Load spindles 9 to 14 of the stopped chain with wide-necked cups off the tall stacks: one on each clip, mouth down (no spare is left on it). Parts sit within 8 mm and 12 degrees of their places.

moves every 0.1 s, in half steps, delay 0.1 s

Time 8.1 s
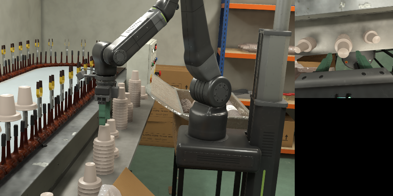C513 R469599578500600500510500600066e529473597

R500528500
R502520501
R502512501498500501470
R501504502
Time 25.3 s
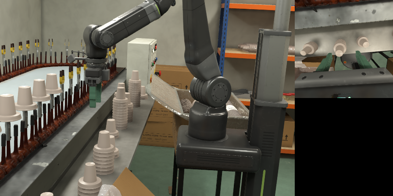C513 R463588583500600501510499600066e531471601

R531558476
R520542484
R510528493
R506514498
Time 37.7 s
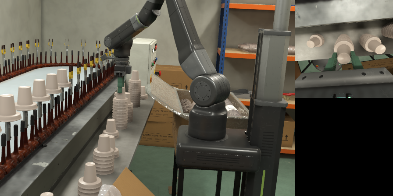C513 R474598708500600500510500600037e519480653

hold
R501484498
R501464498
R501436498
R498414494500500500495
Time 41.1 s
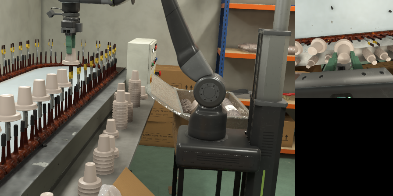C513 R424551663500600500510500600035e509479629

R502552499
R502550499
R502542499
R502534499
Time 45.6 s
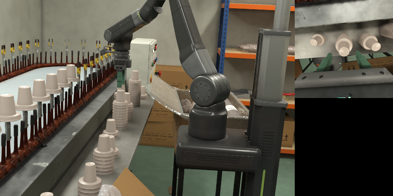C513 R474591708500600500510500600065e522478650

hold
R502506499
R502518499
R502530499
R501538498
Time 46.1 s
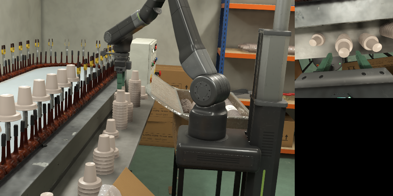C513 R474595708500600500510500600065e520479652

R501538498
R501528498
R503514497500500500470
hold
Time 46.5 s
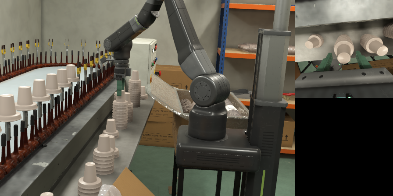C513 R474601708500600500510500600065e517481654

R502496499
hold
hold
hold
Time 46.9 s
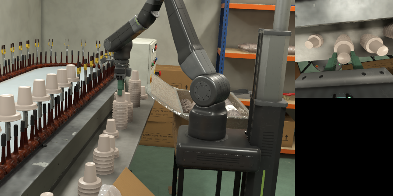C513 R474601708500600500510500600037e518481654

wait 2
R501484498
R501464498
R501436498
R499414496500500500495
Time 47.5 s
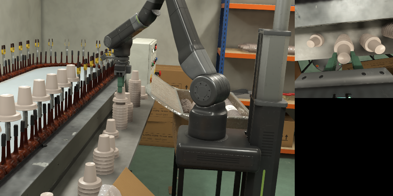C513 R474593708500600500510500600037e521479651

R490400493
R480398487
R465402481
R451408475
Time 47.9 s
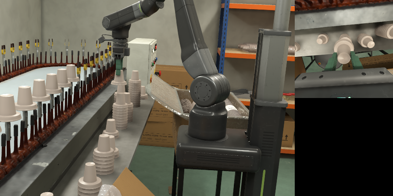C513 R469572706500600500510500600036e527474645

R440416472
R435422469
R428430467
R421438467
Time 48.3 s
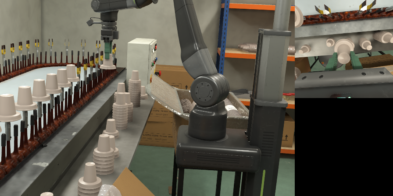C513 R455555700500600500510500600035e523475642

R414450469
R410460470
R414478475
R426496482
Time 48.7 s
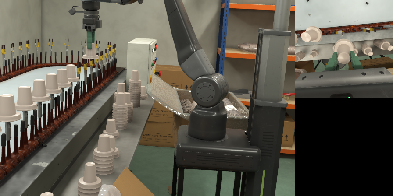C513 R435546694501600500510500600035e511481642

R447508490
R470512496
R489508499
R498502499
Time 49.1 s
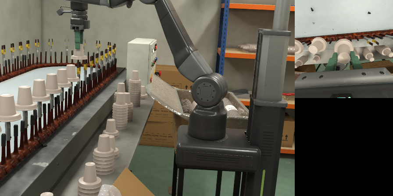C513 R427548693500600500510500600035e505485643

hold
hold
R504506499
R504518499
R502532499
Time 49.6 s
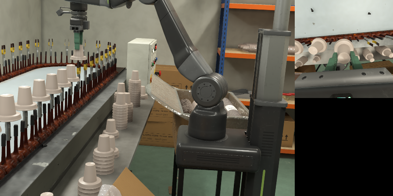C513 R427550693500600500510500600035e505485643

R501544498
R501550498
R501550498
R504542499
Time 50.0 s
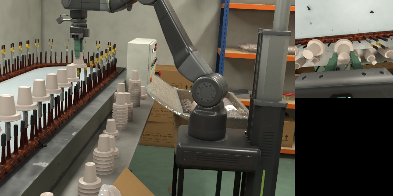C513 R427560693500600500510500600035e503486644

R504534499
R502522499
R501514498500500500531
R501506498
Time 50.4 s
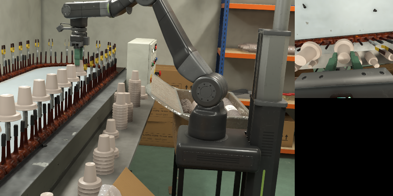C513 R427567693500600500510500600036e503487644

R501502498
hold
hold
hold
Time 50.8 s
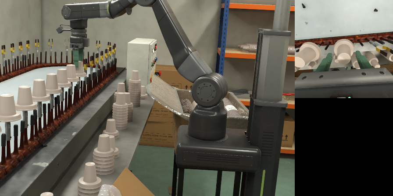C513 R427567693500600500510500600066e502487644

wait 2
R502484499
R508474498
R537476498
R570488498
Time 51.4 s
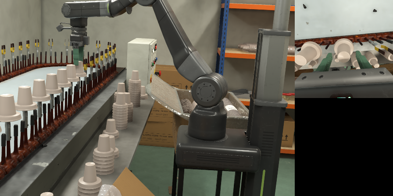C513 R428564693500600500510500600066e505485643

R591502505
R595516512
R590530517
R586542523
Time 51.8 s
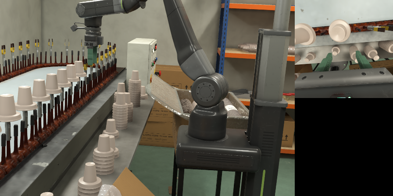C513 R447566694500600500510500600066e518477642

R581550528
R576556532
R568564532
R560566533
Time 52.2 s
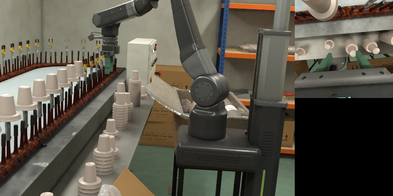C513 R464578701500600499510501600066e523476645

R548564530
R536556523
R521540515
R510526505
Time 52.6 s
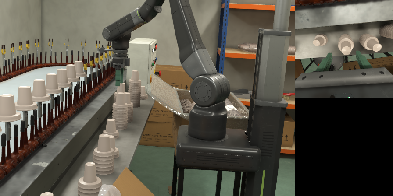C513 R473592707500600499510501600066e521478651

R506512500
hold
hold
hold
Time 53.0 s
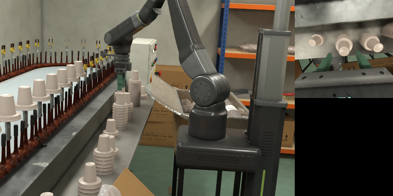C513 R474594708500600500510500600066e521479652

R499510498
R499524498
R501536498
R502540499
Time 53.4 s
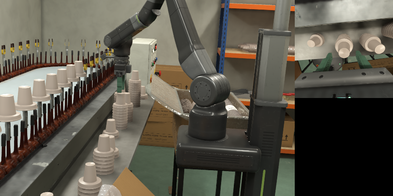C513 R474599708500600500510500600066e518480653

R501532498
R501520498501500502470
hold
hold
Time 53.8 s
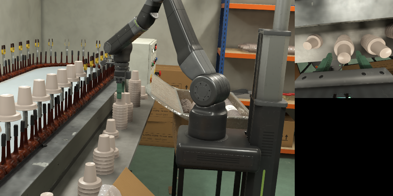C513 R474604708500600500510500600056e516482655

hold
hold
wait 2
R501482498
R501462498
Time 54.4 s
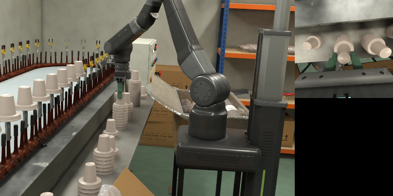C513 R474604708500600500510500600037e517482655

R502436499
R500414500500500500495
R493398504
R482396509
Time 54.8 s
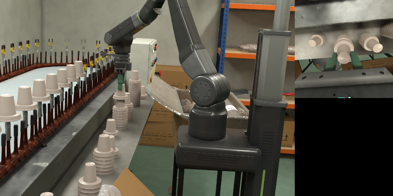C513 R473588708499600500510500600037e524477649

R471398515
R464402519
R454406522
R445412525
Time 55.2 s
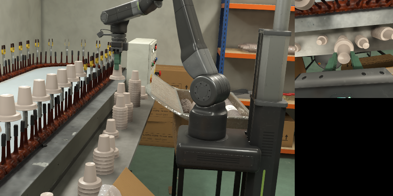C513 R467566712500600500510500600035e525476648

R434420525
R426430526
R414446525
R407464523
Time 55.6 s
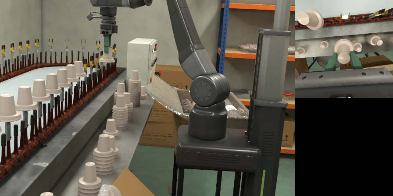C513 R452550718500600500510500600035e514483654

R409486518
R420502511
R443510506
R465510502
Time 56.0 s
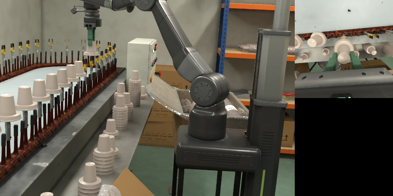C513 R433547722500600500510500600035e500495660

R485504500
hold
R501498498
hold
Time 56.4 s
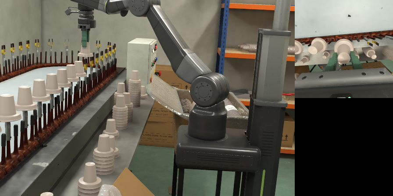C513 R430548723500600500510500600035e498497660

R501500498
R501506498
R501516498
R501532498
R502544499
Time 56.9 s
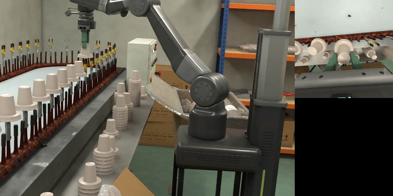C513 R430551723500600500510500600035e498497660

R504550499
R503550497
R503542497
R501532498
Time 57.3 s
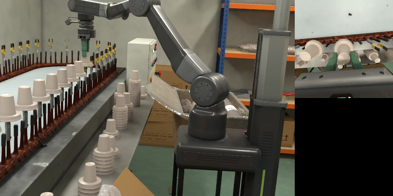C513 R430562723500600500510500600035e498497660

R501522498
R501514498502500499531
hold
R501502498500500500500
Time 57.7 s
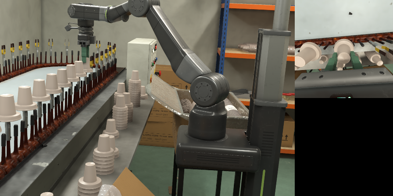C513 R430567723500600500510500600036e498497660

hold
hold
hold
hold
hold
